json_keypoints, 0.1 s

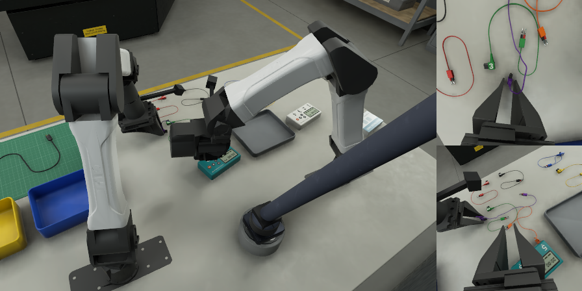R 309 13 99, 72 -16 -67, -23 -97 -2, 18. L 402 97 13, -3 -21 -98, -97 26 -2, 20. Camera -215 253 631, 59 -34 -73, -44 -89 6
{"right": {"points": [222.6, 31.8, 180.0, 313.6, 31.1, 99.5, 304.7, -6.1, 98.9]}, "left": {"points": [405.8, 122.4, 130.7, 382.6, 102.5, 12.9, 421.1, 92.2, 13.9]}}

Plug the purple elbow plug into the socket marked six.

{"right": {"points": [222.6, 31.9, 179.9, 313.6, 31.0, 99.5, 304.8, -5.9, 98.9]}, "left": {"points": [405.0, 122.1, 132.6, 381.0, 102.9, 14.9, 419.3, 92.1, 15.6]}}
